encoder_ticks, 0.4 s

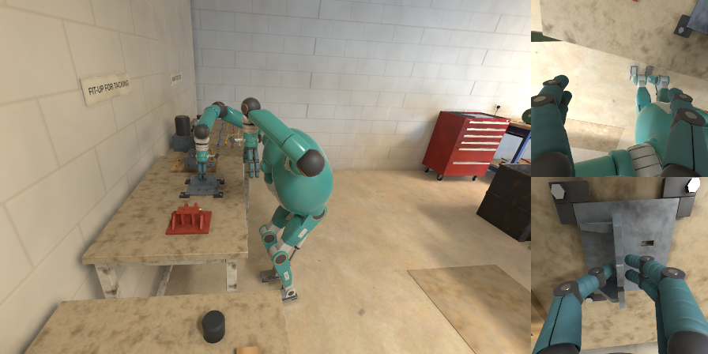R joints 139 42 -99 90 118 -73 -7, 499 17 58, 2 7 -100, 21 98 7, 14, tips 0 -16 145, 12 15 147, -12 15 147. L joints 131 100 -60 119 -51 115 -31, 335 307 224, 0 0 -100, 0 -100 0, 126, tips 0 75 145, 12 -74 147, -12 -74 147. Torso joints 392. Base. Camera 577 1198 619, -30 -85 -43, -95 31 5
3635,2524,924,3070,3389,1214,1965,14,0,-16,145,12,15,147,-12,15,147,3541,3188,1365,3399,1468,3359,1698,126,0,75,145,12,-74,147,-12,-74,147,392,0,0,2048

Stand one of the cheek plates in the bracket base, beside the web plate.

3687,2569,946,3042,3437,1132,1919,18,0,-17,146,12,17,147,-12,17,147,3542,3186,1365,3398,1468,3360,1699,126,0,75,145,12,-74,147,-12,-74,147,391,0,0,2048
